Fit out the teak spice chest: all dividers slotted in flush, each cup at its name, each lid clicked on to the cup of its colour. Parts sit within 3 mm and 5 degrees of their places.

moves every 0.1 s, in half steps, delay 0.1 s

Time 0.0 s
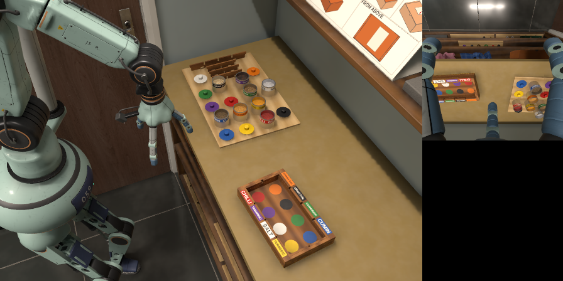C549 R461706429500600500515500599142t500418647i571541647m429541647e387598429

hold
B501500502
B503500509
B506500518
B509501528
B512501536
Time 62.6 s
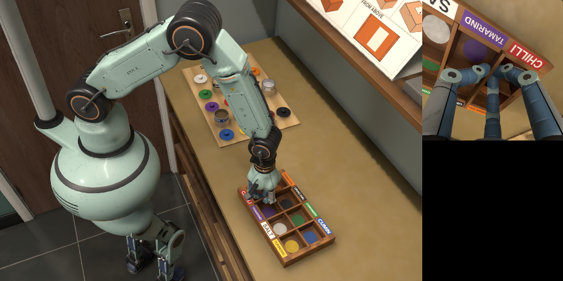C549 R534762416505600498455504589000t500488646i505504645m495504646e490624433

R502502495
R502502495
R501504497
R500504500
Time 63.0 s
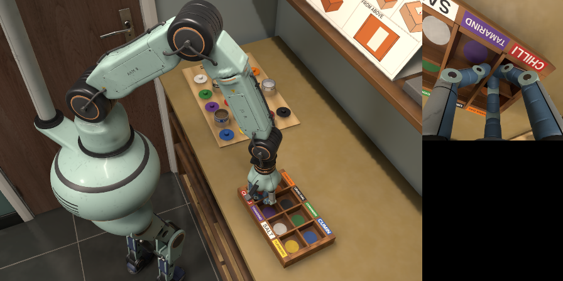C549 R534762415504600498455504589000t500489646i505504645m495504646e490625432

R501506502
hold
hold
hold
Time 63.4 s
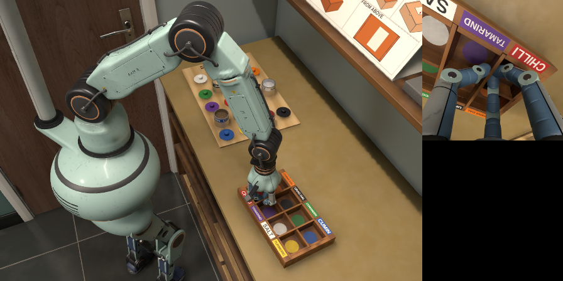C549 R534763415504600498455504589000t500489646i505504645m495504646e491626432

R500502500497500503500
R500504500496500506500t500516491i482489486m519488485
R499502503t500505497i493496496m507496496
R499498503t500499500i501500500m499500500
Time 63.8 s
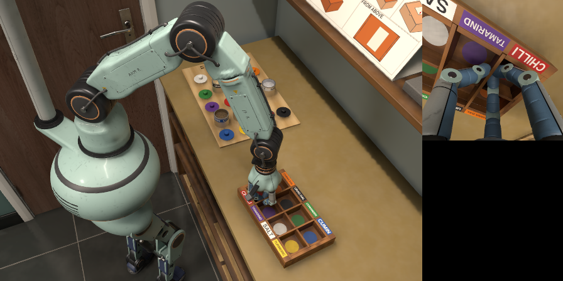C549 R534764415502600496455504589000t500489646i505504645m495504646e491626433

Rt500497500i503501500m498501500
Rt500496500i504502500m497502500
hold
hold
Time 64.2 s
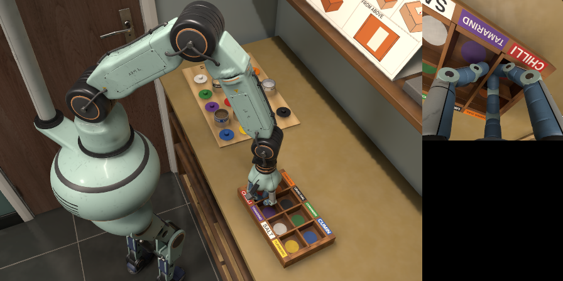C549 R534763416502600496455504589007t500485646i508505645m492505646e491626433

R500480500t500501500i503502500m495502500
R501460506500502500500t500496500i508504501m491504500
R501454532501506502500t500484500i518510501m481510500
R502462560501510502500t500478501i521512501m479512501
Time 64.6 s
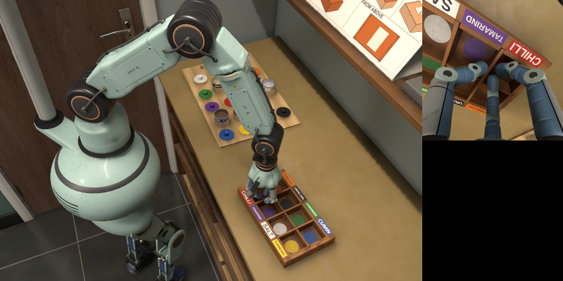C549 R534759416502600496455504589015t500483646i512508646m488507646e489623434

R503478586501514502500
R504490599502514499500t500492500i509505500m491505500
R504496605502514499500
R504498605503514501500
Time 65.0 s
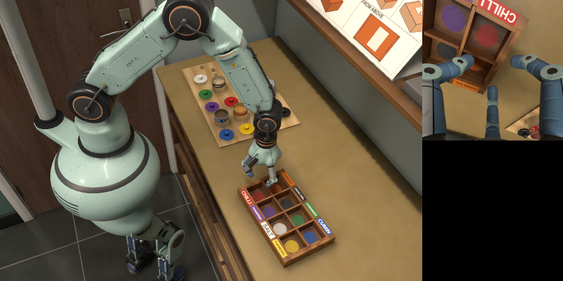C549 R534753434501600497464504593059t500462647i532519647m468519647e487619445

R504498605503514501500
R505498602503514501500
R505498602503516501500
R504498605502516499500
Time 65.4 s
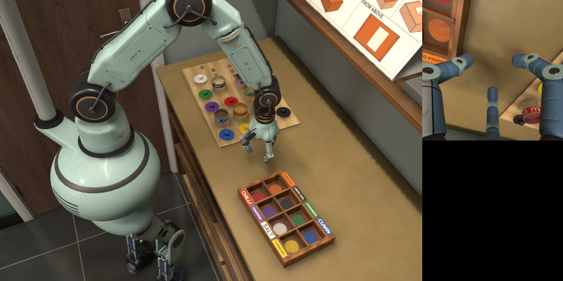C549 R535753457500600497474503597061t500461647i533520647m466519647e486619457

R504498605502514499500
R504496605503514501500
R504496605503514501500
R505498602502514499500
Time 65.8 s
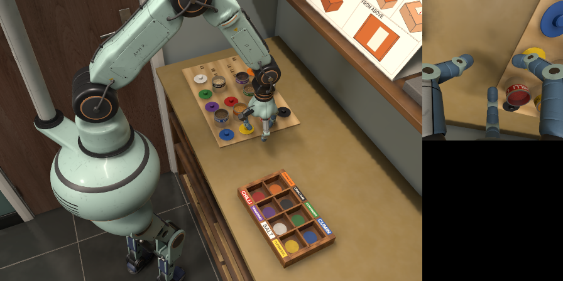C549 R536752480500600498486502599062t500461647i533520647m466519647e485621470

R504498605502514499500
R504498603503514501500
R505498602503514501500
R504502594502514499500
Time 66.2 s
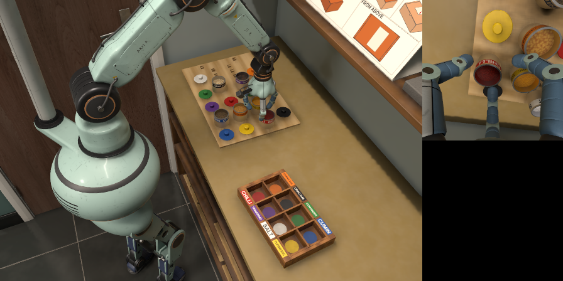C549 R537752503500600499497501600062t500461647i533520647m466519647e484624481

R502510574502512499500
R500518546502508499500
R503514521
R502504505
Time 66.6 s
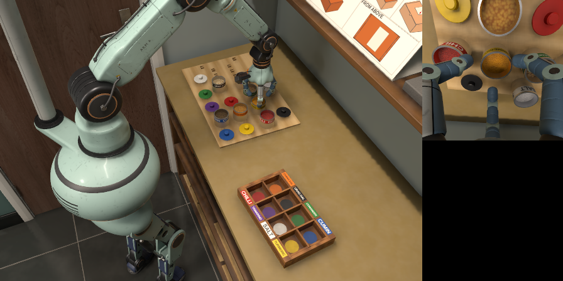C549 R537754519500600499506501600062t500461647i533520647m466519647e484630489

R500500500
hold
R500502500
R500514500502500499500
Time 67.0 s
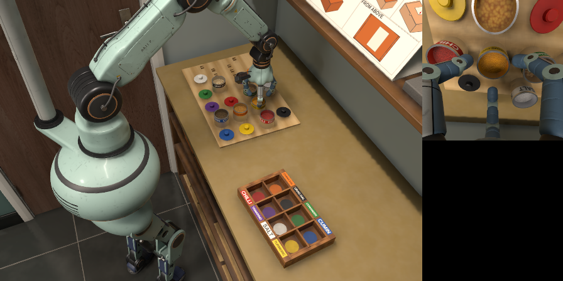C549 R538754520500600499506501600062t500461647i533520647m466519647e484631490

R497526499t500505500i496497500m504498500
R497528499503500501500
R500522500t500505500i496497500m504498500
R502512499t500505500i496498500m504497500
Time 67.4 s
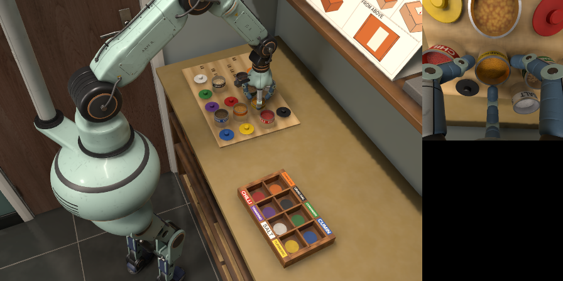C549 R537759520500600501506499600055t500465647i531518647m469518647e486633490

Rt500505500i496498500m504497500
Rt500502499i496498499m503498499
Rt500508497i489493496m511494496
Rt500514495i481489492m519489492
Rt500517494i479488491m521488491
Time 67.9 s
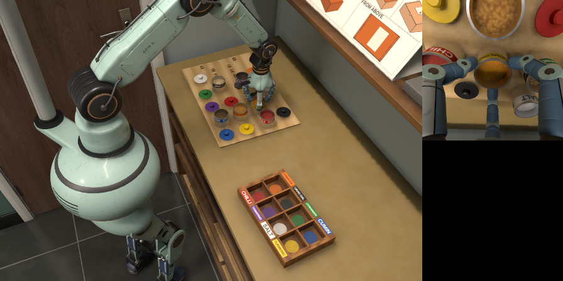C549 R537760520500600501506499600049t500468646i528516646m471517646e486634490

R500496500
R500476500
R500454500
R501434493
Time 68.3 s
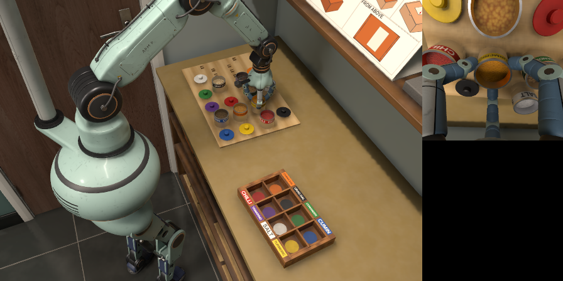C549 R537757520500600501506499600048t500469646i528516646m472516646e486633490

R501426482
R505438452
R509460420
R510480404
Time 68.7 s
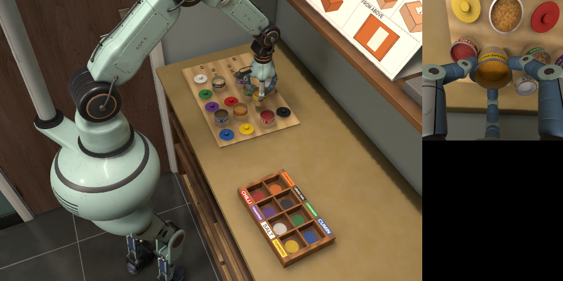C549 R538743512500600501506499600048t500469646i528516646m472516646e481623485

R511492399
R510498398497502499500
R511502395
R511502395
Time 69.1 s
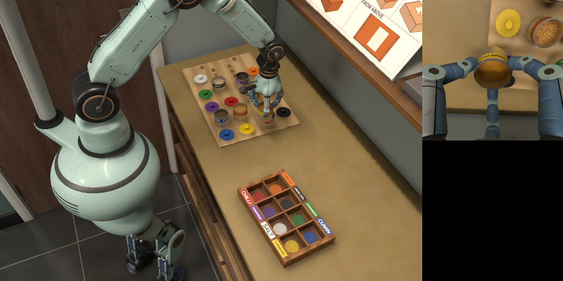C549 R540742490500600501507499600048t500469646i528516646m472516646e481618473

R511502395
R510502398
R509502396
R511502395
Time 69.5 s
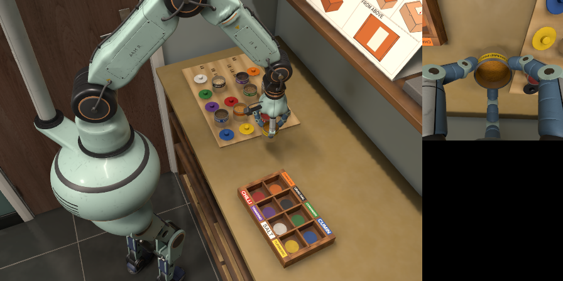C549 R543742467500600501507499600048t500469646i528516646m472516646e483617462

R512502397
R510502398
R510502398
R509502396498502501500
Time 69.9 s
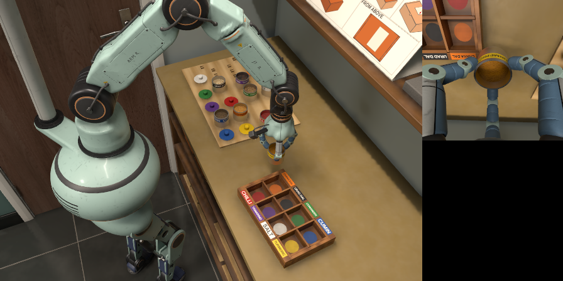C549 R545743444500600501507499600048t500469646i528516646m472516646e485617450

R509502396
R511502395
R512500397
R510502398
